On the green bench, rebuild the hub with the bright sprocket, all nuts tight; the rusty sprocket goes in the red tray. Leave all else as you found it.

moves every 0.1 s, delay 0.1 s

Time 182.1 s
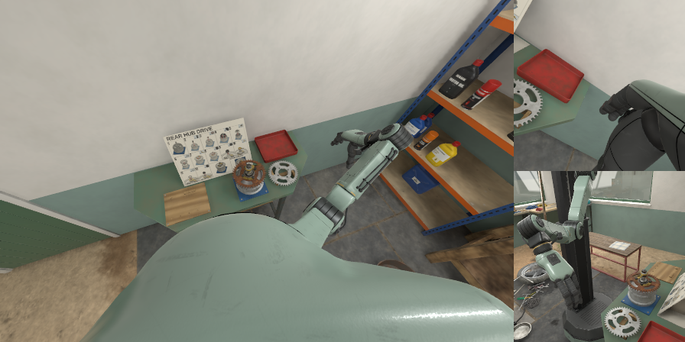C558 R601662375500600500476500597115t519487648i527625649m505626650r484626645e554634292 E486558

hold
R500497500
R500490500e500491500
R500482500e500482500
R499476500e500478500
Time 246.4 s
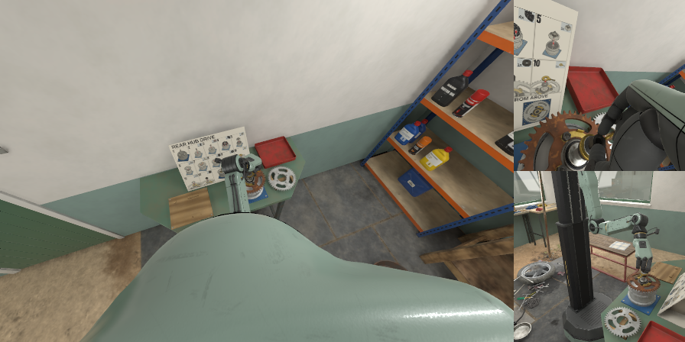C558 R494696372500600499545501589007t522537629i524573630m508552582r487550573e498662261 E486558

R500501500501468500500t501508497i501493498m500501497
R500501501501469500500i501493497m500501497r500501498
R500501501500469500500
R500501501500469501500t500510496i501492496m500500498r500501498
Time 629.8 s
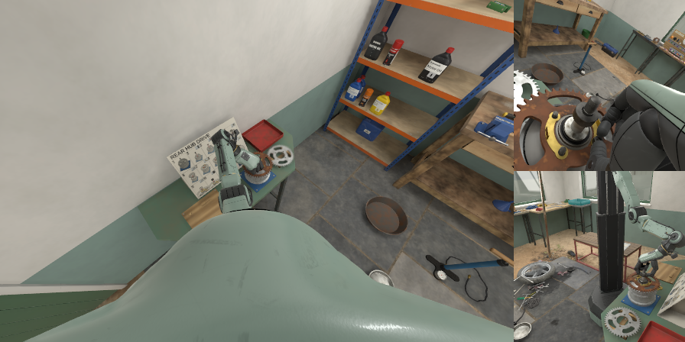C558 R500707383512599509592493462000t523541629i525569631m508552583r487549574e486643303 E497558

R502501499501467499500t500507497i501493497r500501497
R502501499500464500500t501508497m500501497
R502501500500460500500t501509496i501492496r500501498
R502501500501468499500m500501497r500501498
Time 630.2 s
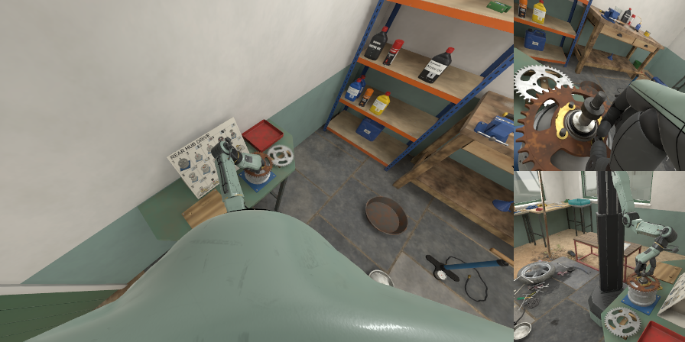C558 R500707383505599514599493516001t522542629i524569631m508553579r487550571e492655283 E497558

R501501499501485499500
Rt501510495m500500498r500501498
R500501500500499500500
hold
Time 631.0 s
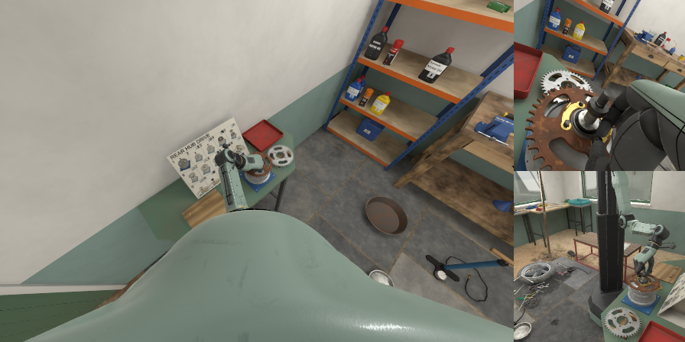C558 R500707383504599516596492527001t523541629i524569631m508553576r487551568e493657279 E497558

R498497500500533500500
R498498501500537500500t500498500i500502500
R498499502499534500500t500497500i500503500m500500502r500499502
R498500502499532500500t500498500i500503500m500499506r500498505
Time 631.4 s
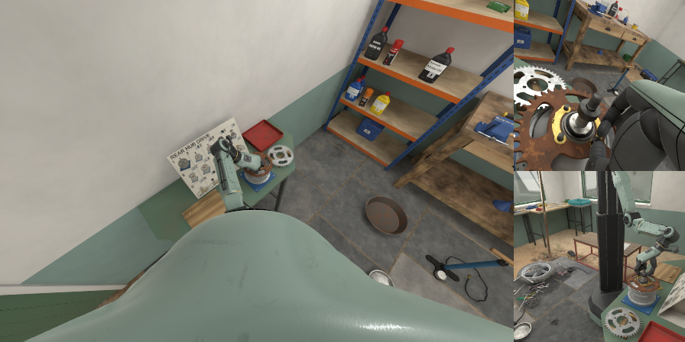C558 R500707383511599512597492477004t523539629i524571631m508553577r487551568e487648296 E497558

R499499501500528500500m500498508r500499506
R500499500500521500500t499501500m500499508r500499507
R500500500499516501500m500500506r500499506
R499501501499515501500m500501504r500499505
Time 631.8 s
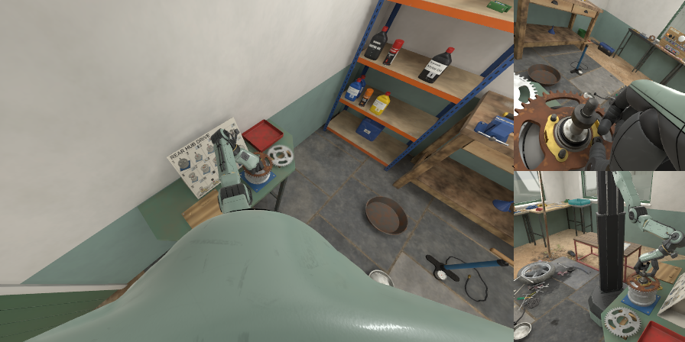C558 R499707383514599508584492446004t522539629i524573631m508552587r487549577e485638310 E497558

R499501501499515500500
R500501501500515500500m500500502
R500501501500515501500
R500500500500511501500m500500501
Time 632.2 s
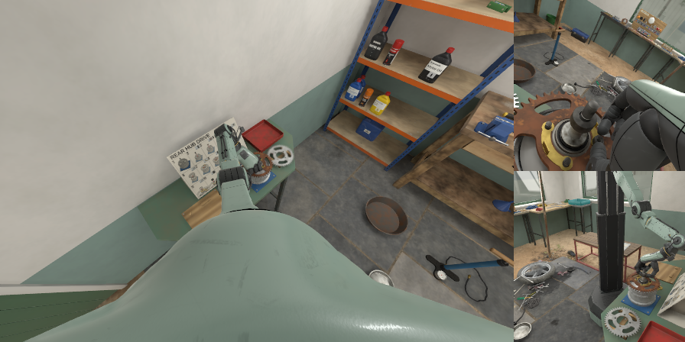C558 R499708383516599504568492428004t522539629i524573631m508552589r487549580e485626321 E497558

R500499500500505500500
hold
hold
hold
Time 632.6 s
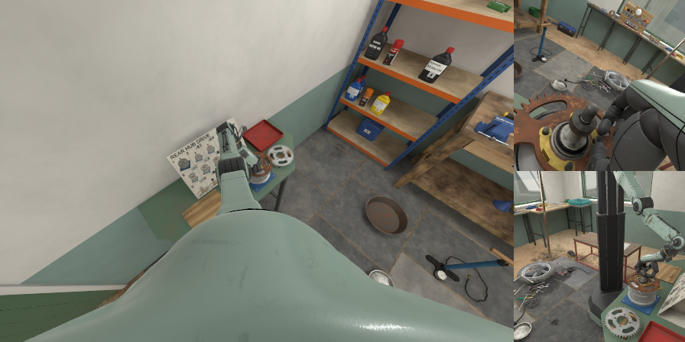C558 R499708383516599503565492424004t522539629i524573631m508552590r487549580e485623323 E497558

hold
Rt500502500i500498500
R500500500500499500500t500505500i500495500
R500500500500498500500i500495500
R500500500500497500500t500504500i500495500
R500501500500492500500t501502498i501497498m500500499r500500499
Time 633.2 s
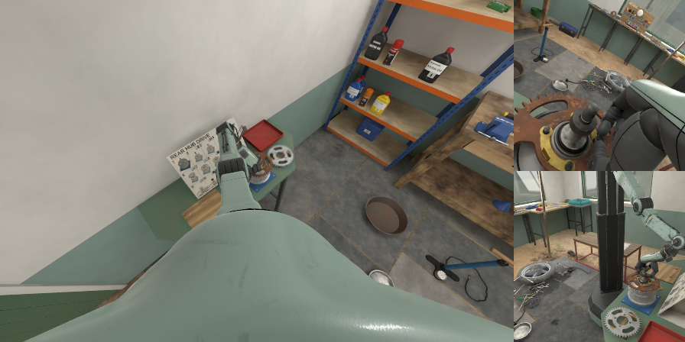C558 R499707383516599504567492426000t522542630i524570632m508552590r487549580e485625322 E497558

R500501499500487500500t501503497i501496497m500500497r500500497
R500501499500482500500m500500496r500500496
R501501499500478500500m500500496
R501501499500477500500m500500497r500501497
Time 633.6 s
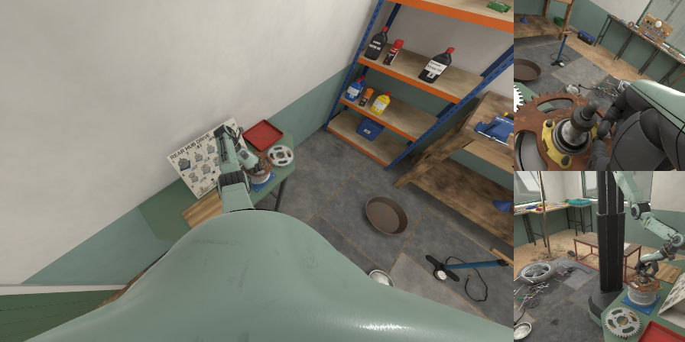C558 R499707383514599507581492442000t523542629i524570631m508552586r487549576e485637310 E497558

R501501499500475500500t500504498i501496498m500500497r500501497
R501501500500471500500t500506498i501495498m500500497r500501497
R502501500501467499500
R502501500501464499500t501507497i501493497m500501497r500501498
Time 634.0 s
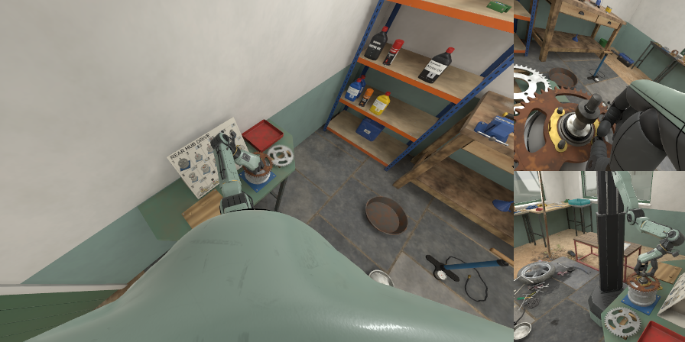C558 R500707383510599511598493479000t522542629i525570631m508552582r487550573e488650294 E497558

R503501500500460500500
R503501500501468500500t501508496i501492496m500501497r500501497
R502500500501485499500
Rt501510495m500500497r500501498
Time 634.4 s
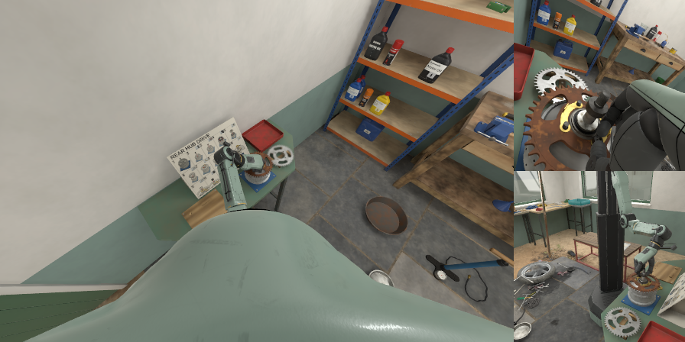C558 R500707383504599515596492528001t523541629i524569631m508554579r487551570e493657279 E497558

R500501500
hold
R500500500t500505498i501496498
R500499500t500499500i500499500m500500501
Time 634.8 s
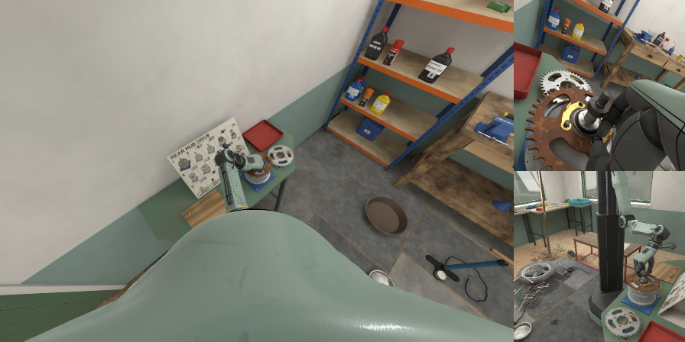C558 R500707383504599516595492528001t523542629i524569631m508553577r487552569e493657278 E497558

R500498500500509501500i500501500
R499497500500526501500t500499500
R498498501500536500500t500498500i500502500m500500501r500499501
R497499502500536499500i500504500m500499506r500498505
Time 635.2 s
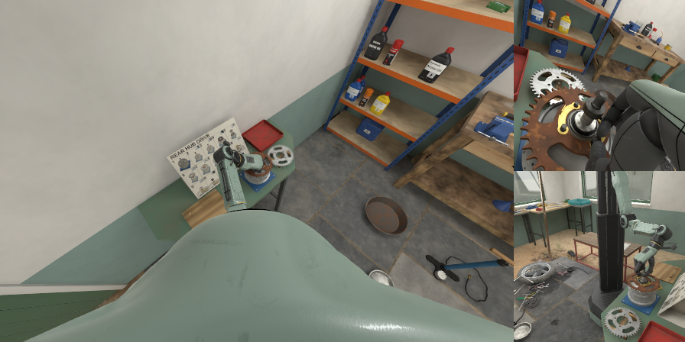C558 R500707383507599515600493503002t523541629i524570631m508553577r487552569e489652290 E497558

R498500501499533500500m500500507r500497508
R499500501499530500500m500500507r500498508
R500499500499524500500m500500506r500499505
R500500500499518500500r500500503
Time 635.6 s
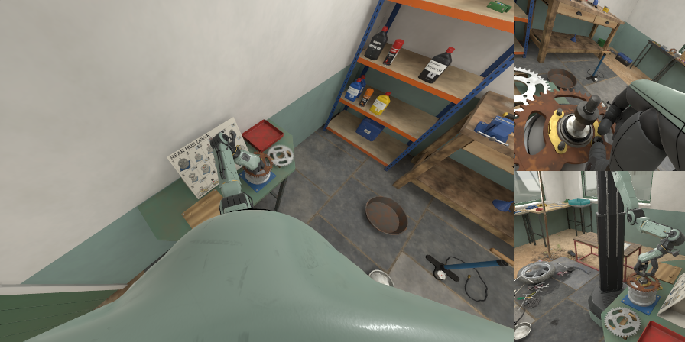C558 R500707383514599510590492457005t523539629i524574631m508553585r487549577e485641306 E497558

R499501501500516500500m500500503
R499501501500515501500
R499501501500515501500
R500501501499515501500
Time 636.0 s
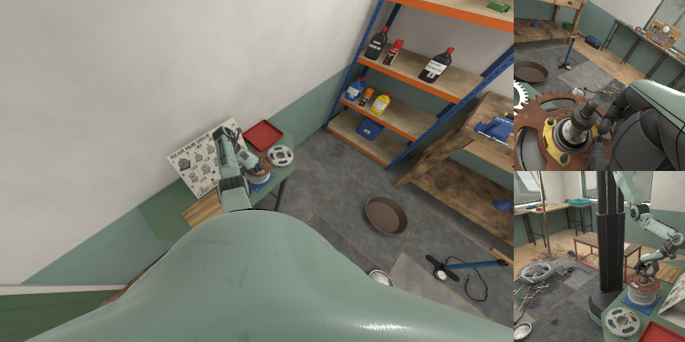C558 R499707383515599506577492436005t523539629i524574631m508553589r487549579e485631316 E497558

R500500500499514500500
R499499500500508500500
hold
hold
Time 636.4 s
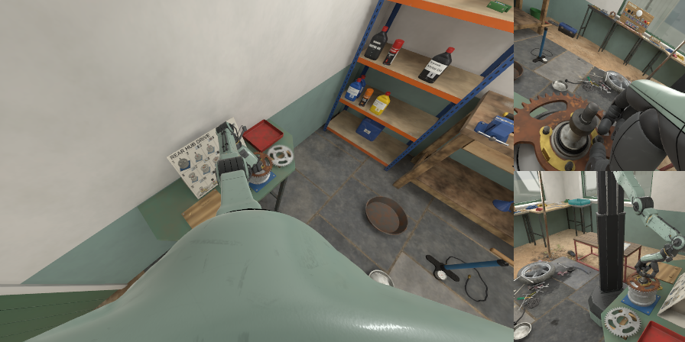C558 R499708383516599503565492425005t523539629i524574631m508553589r487549579e484623323 E497558

hold
hold
hold
R501501500t500504500i500496500
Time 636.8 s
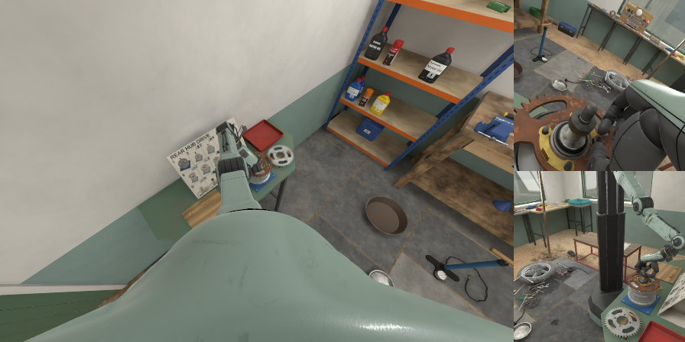C558 R499707383516599503565492425005t523539629i524574631m508553589r487549579e484623323 E497558

R500501500500499500500t500505500i500495500
R500500500500498500500i500495500
R500499500500497500500t500499499i500499499
R500500500500493500500t500502498i501496498m500500499r500500499
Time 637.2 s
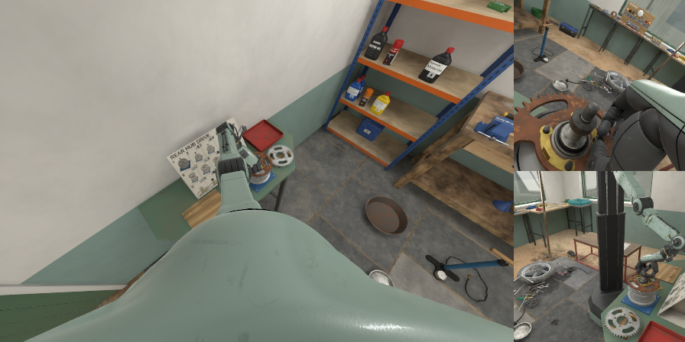C558 R499707383516599504567492426000t523542629i524570631m508553589r487549579e484625322 E497558

R500501499500487500500m500500497r500500497
R500501499500482500500t500504498i501496498m500500496r500500496
R501501499500478500500i500495498m500500496
R501501499500477500500t500505498m500500496r500500497
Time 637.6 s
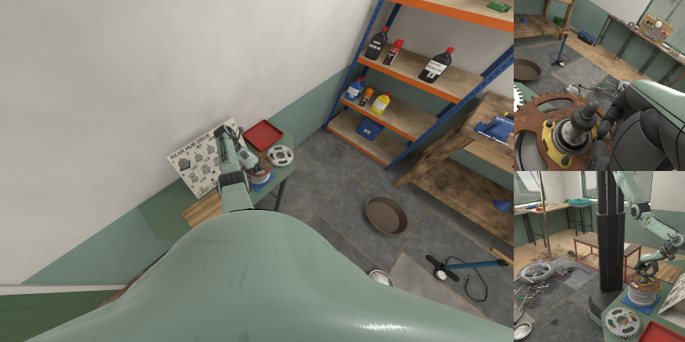C558 R499707383514599506581492442000t523542628i525570631m508553586r487549576e485637310 E497558

R501501499500475500500i501494498m500500496r500501497
R501501499501472500500t500507497i501493497m500500496r500501497
R502501499501469499500
R502501499500465499500t501508496i502492496m500501497r500501497
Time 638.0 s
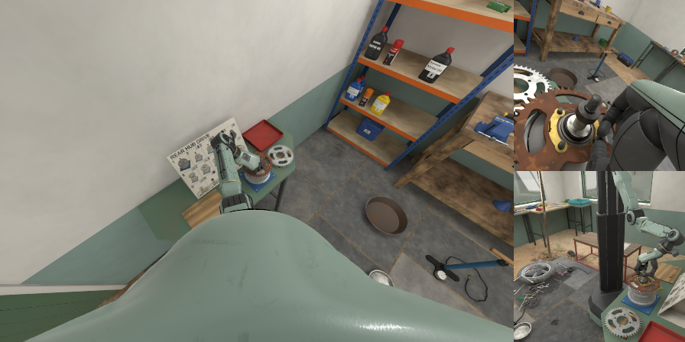C558 R500707383510599512597493478000t522542629i524570631m508553581r487550572e488650294 E497558

R502501500500461500500
R502501500501466500500t501509496i501491496m500501497r500501497
R502501500501482499500
R501501500
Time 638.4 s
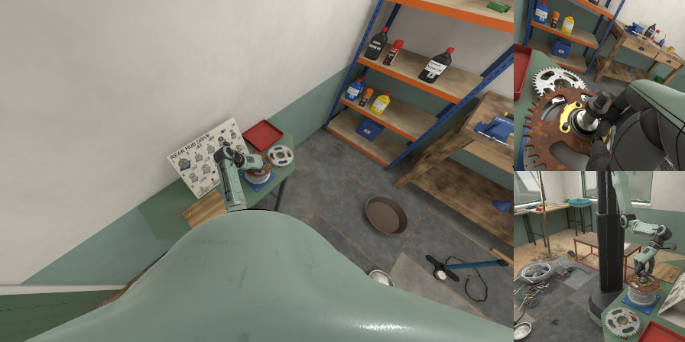C558 R500707383503599515596492528001t523541629i524569631m508554577r487551569e493657279 E497558

hold
Rt501510495i502492495m500500499r500501499
Rt501506498i501495498
R500500500t500501500i500499500m500500501r500499500
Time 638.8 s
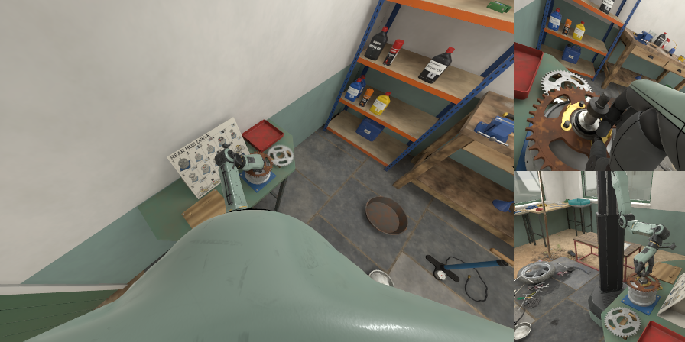C558 R500707383504599516595492529001t523541629i524569631m508554576r487552568e493658278 E497558

R500498500500508500500t500499500i500501500m500500501r500499501
R499498500500525500500
R498498501500536500500t500498500i500502500
R497499502500536500500t500497500i499504500m500499504r500499504
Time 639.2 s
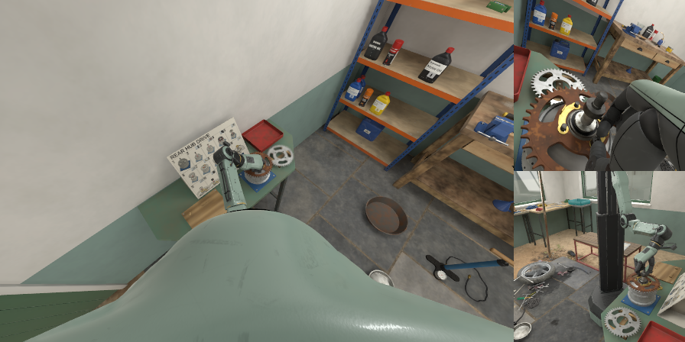C558 R500707383507599515600492505002t523541629i525570631m508554577r487551569e489653289 E497558

R498500501499533500500t499499500m500498508r500499506
R499499500499531500500m500499509r500499507
R499499500500525500500m500500507r500499506
R499500501500519501500m500500503r500499505
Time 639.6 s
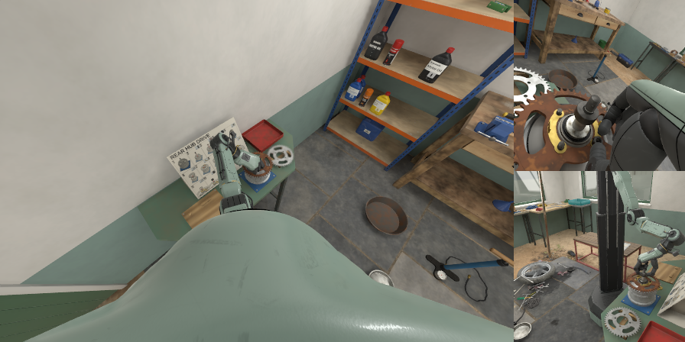C558 R500707383514599510590492457005t522539629i524574631m508552586r487549576e485641306 E497558

R499501501499516501500m500500502
R499501501499515500500m500500502
R500501501500515500500
R500501501500515501500
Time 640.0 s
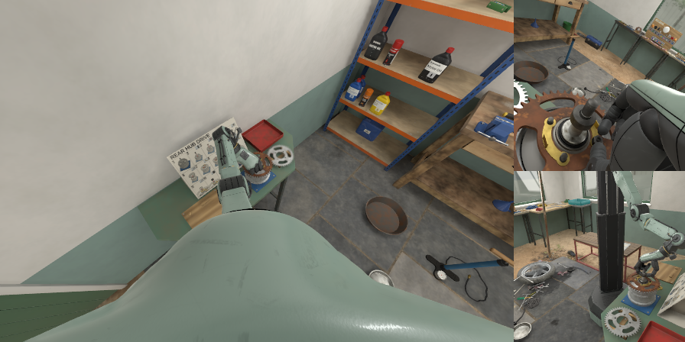C558 R499707383516599506577492436005t522539629i524574631m508552589r487548579e484631316 E497558

R500500501499514501500
R500499500499508501500
hold
R500500499500500500500
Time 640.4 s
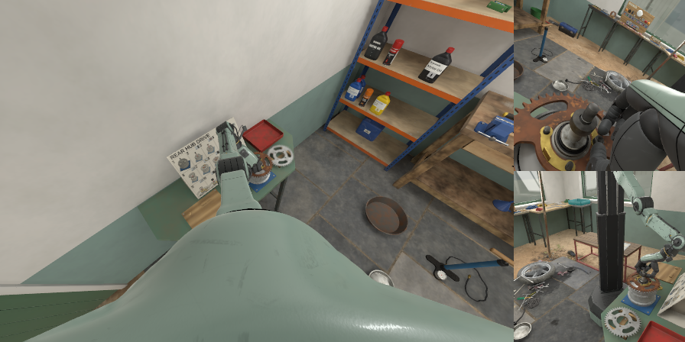C558 R499707383516599503565492425005t522539629i524574631m508552589r487548579e484623323 E497558

hold
hold
Rt500502500i500497500
R500501500500499500500t501505500i501494500
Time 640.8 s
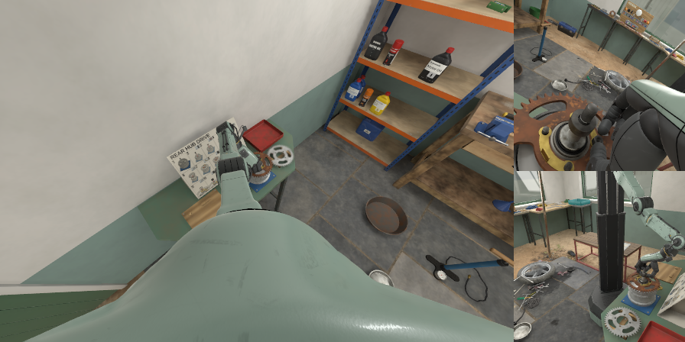C558 R499707383516599503565492425004t522540629i524573631m508552589r487548579e484623323 E497558

R500501500500498500500
R500500500500497500500t500504499i500499499
R500500500500493500500t500501498i500496498m500500499
R501501500500487500500t500502497i501496497m500500497r500500498
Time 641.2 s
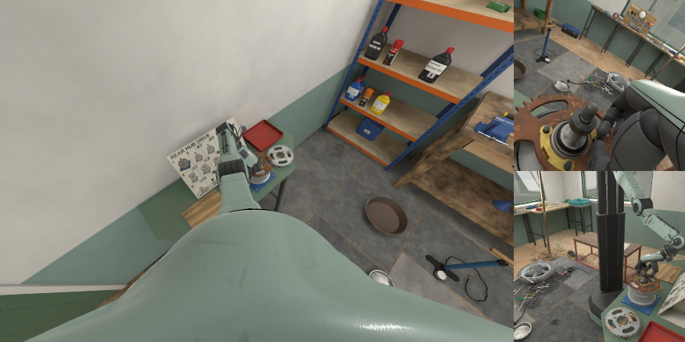C558 R499707383515599504570492429000t522542629i524570631m508552589r487548579e484627321 E497558

R501501499500482500500t500503498i501494498m500500496r500500496
R501501499501478500500t501504498m500500496
R501500499501477500500t501505498i501494497m500500496r500500496
R501501499500475500500t501506498i501494497m500500496r500500497
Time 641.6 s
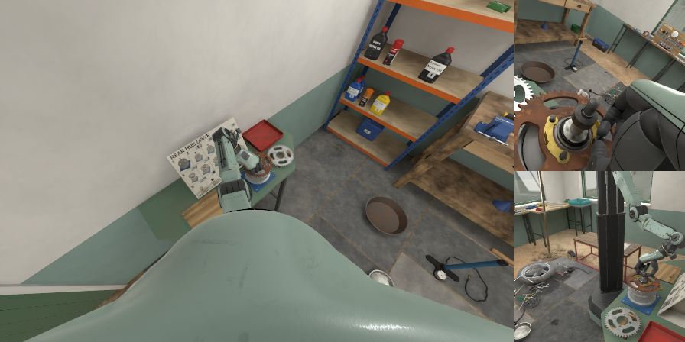C558 R500707383513599509588493453000t522541629i524569631m508553584r487549575e486641307 E497558

R501501500500471499500t500507497i501493497m500500496r500501497
R501501500500468499500t500508497m500500497r500501497
R502501500500464500500t501508496i502492496m500501497r500501497
R502501500501460500500
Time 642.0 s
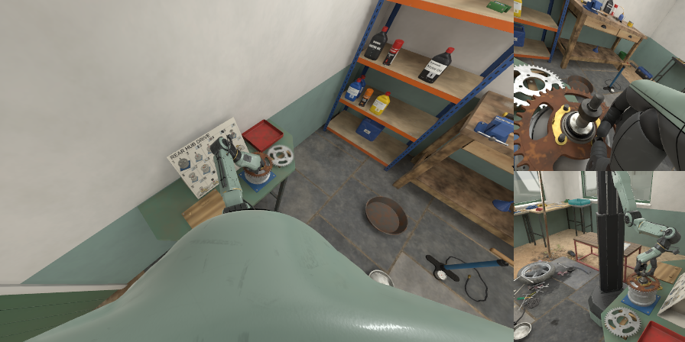C558 R500707383508599513600492500000t522542629i524569631m508553580r487550571e490653289 E497558

R502501500501468500500t502509495i502491495m500501497r500501498
R501501500501485499500
Rt501510495r500501498
R500501500500499500500
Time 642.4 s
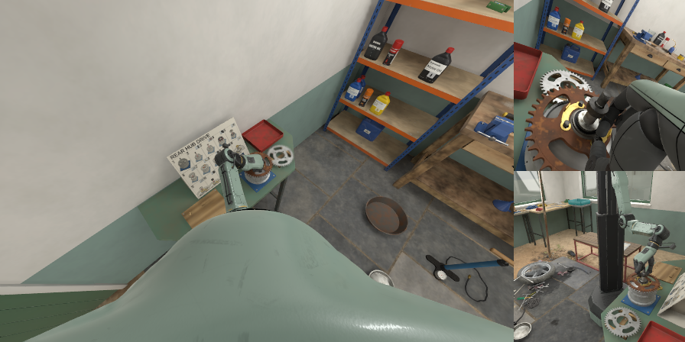C558 R500707383504599516595491529001t523541629i525569631m508554577r487551569e493657278 E497558

hold
hold
R500499500t500505498i500495498
R500498500500503500500t500501500i500499500
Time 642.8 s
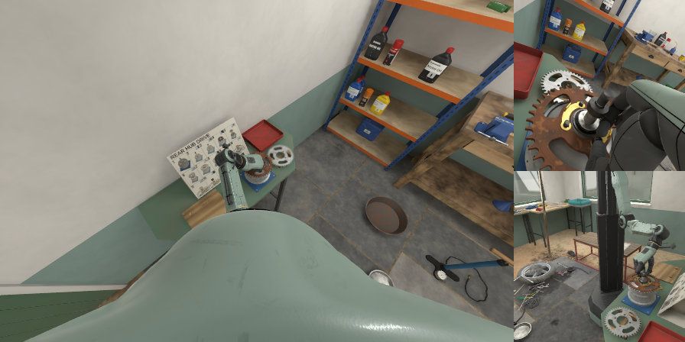C558 R500707383504599516595492529001t523541629i525569631m508554577r487551568e493658278 E497558

R499498500500518500500t500499500i500501500
R498497500500533500500
R498498501500537500500t500498500i500502500
R498500502500535500500t500498500i500503500m500500501r500499501
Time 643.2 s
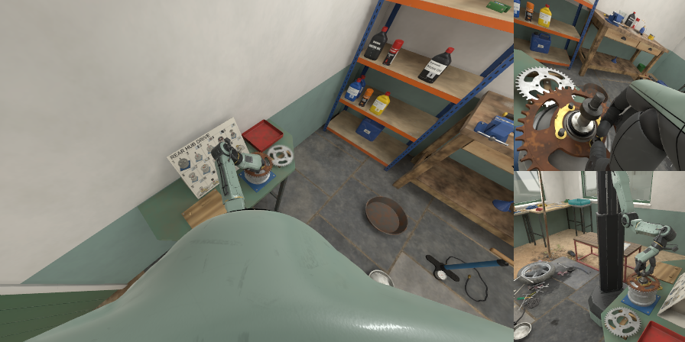C558 R500706383509599514599492490003t523540629i525570631m508554577r487551568e489651292 E497558

R498500502499532500500i499504500m500499505r500498505
R499500500499527500500i499504500
R500500500499521500500m500499504
R500500500499517501500i500501500m500500505r500500504
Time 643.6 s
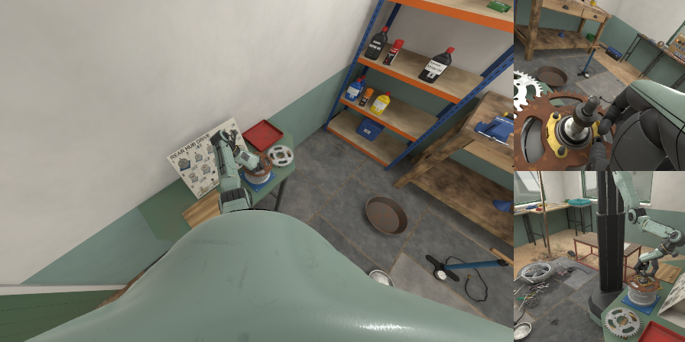C558 R500707383514599509586492451006t523539629i524574631m508553582r487549573e485639308 E497558

R499501501500515501500i500499500m500500506r500499505
R499501501500515500500m500500506r500499505
R499501501499515500500r500500504
R500501501499515501500
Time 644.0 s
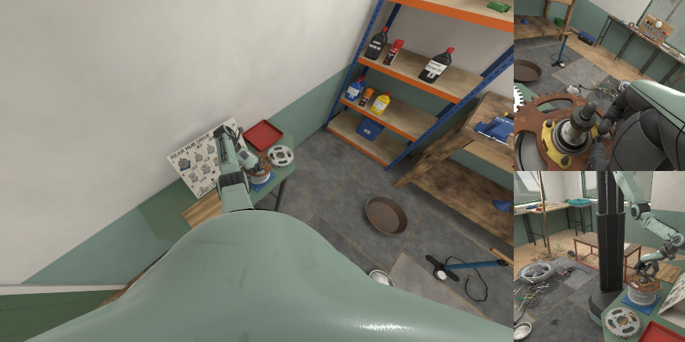C558 R499707383516599505572492432005t523539629i524573631m508552588r487548578e484629319 E497558

R500500500500511501500
hold
R500500499500501500500
Rm499500501
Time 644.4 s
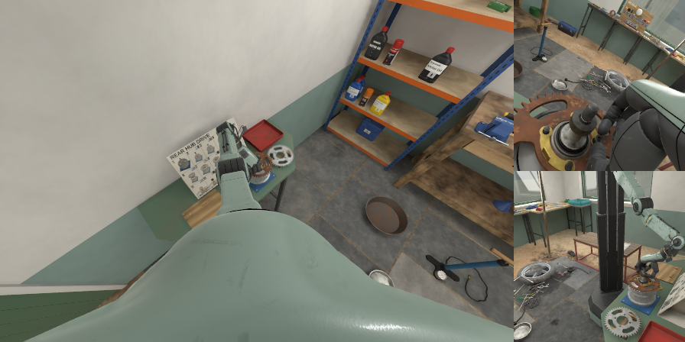C558 R499708383516599503565492424005t523539629i524573631m508552589r487549580e484623323 E497558

hold
R500500501
Rt499504500i500496500
R500499500500499500500t500505500i501495500
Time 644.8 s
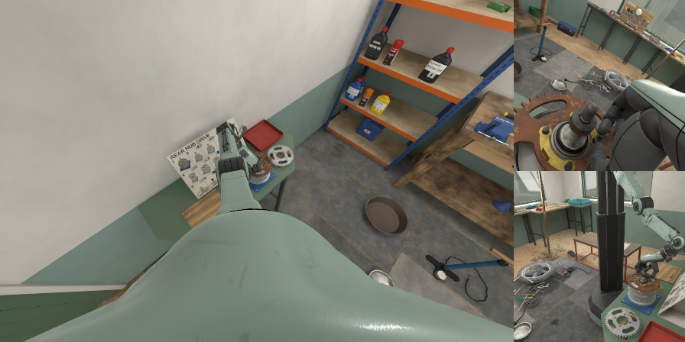C558 R499708383516599503565492425004t522540629i524573631m507552590r487549580e484623323 E497558

R500499500500498500500i501495500
R500500500500498500500t500504500i500500499
R500501500500495500500t500501498i500497498m500500499
R501501500500489500500t500502498i500496498m500500497r500500498
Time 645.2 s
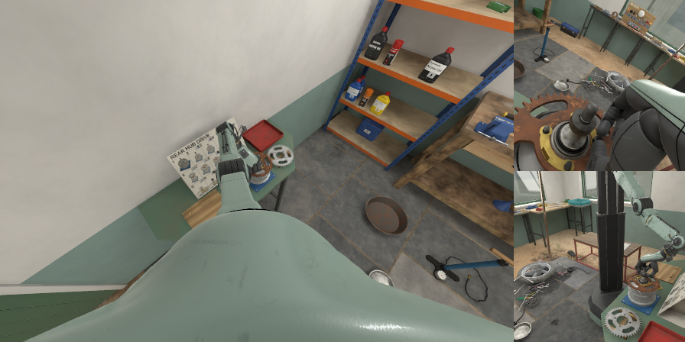C558 R499707383515599504569492428000t522543629i524571631m507552590r487549580e485626321 E497558

R501501499500484500500t501502498i501494498m501500496r500500496
R501501499500479500500t501504498m501500496
R501501499500477500500t501505498i501494498m500500496r500500497
R501501499501476500500t500506497i501494497m500500496r500500497
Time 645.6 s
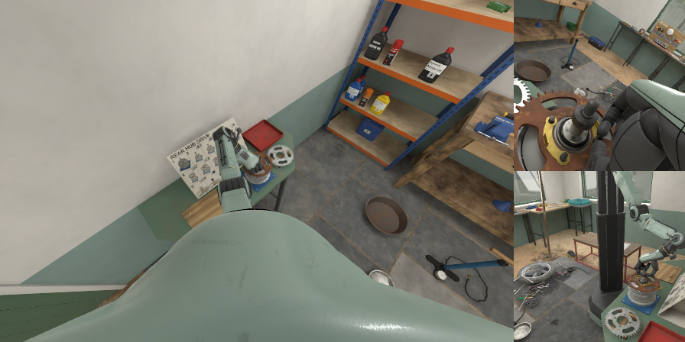C558 R500707383513599508587492450000t523542629i524570631m508553584r487549575e485639309 E497558

R501501499501473499500t500507497i501493497m500500496r500500497
R501501499500469499500m500500496r500500497
R502501499500465500500t501508496i502492496r500501497
R502501499500462500500t501509496i502491496m500501497r500501497
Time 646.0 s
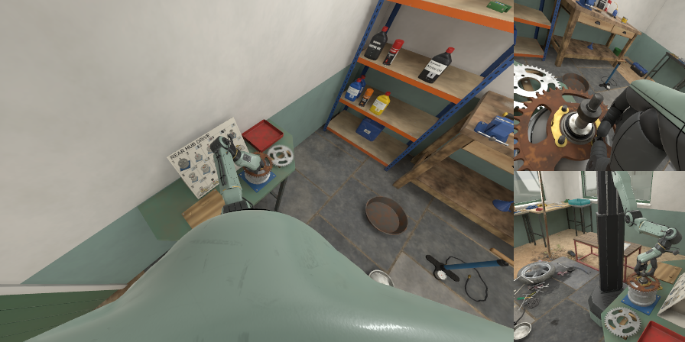C558 R500707383508599513600493494000t522542629i524570631m508553579r487549571e489652291 E497558

R502501500501463499500
R502501500501477499500t501510495i501491495m500501498r500501498
hold
R500501500
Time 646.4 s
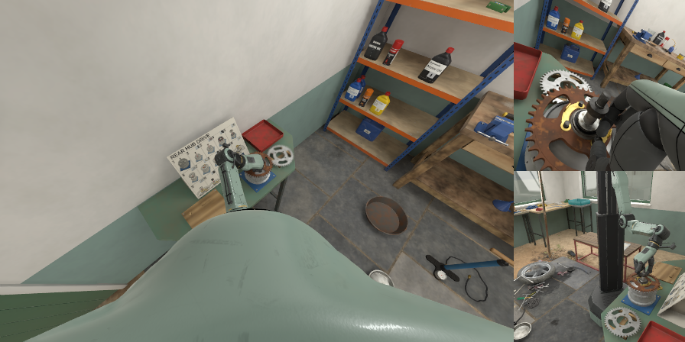C558 R500707383504599516595492529001t522542629i524569631m508554577r487550569e493657279 E497558

Rt501510495m500500499r500501499
Rt501507497i501494497
R500499500t500502499i500498499
R500498500500504500500t500499500i500501500m500500501r500499501
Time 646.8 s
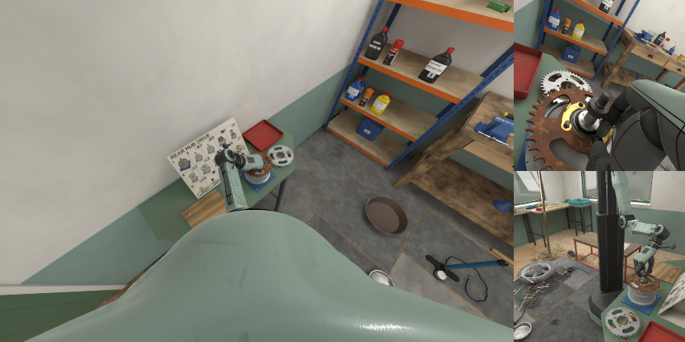C558 R500707383504599516595492529001t522541629i524569631m508554576r487551568e493657278 E497558

R499498500500519500500
R498498500500533500500t500498500i500502500
R498498501500537500500t500497500i500504500m500499503r500499503
R498499502499534500500t500498500m500499507r500499506
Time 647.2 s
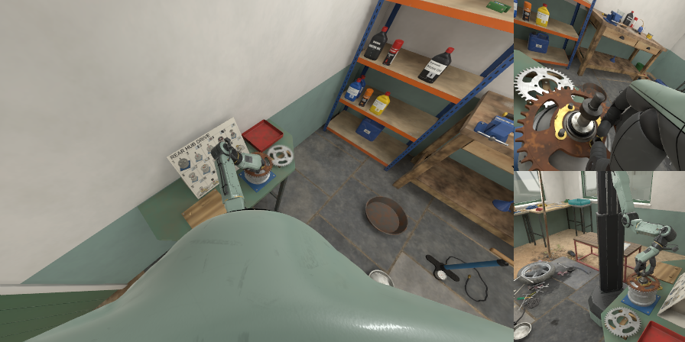C558 R500706383509599514599492488004t522540629i524571631m508554578r487550570e488651292 E497558

R498500501499532500500m500499509r500499507
R499499500499527500500m500500507r500499506
R500499500500520500500t500501500m500500505r500499505
R500501501500517501500
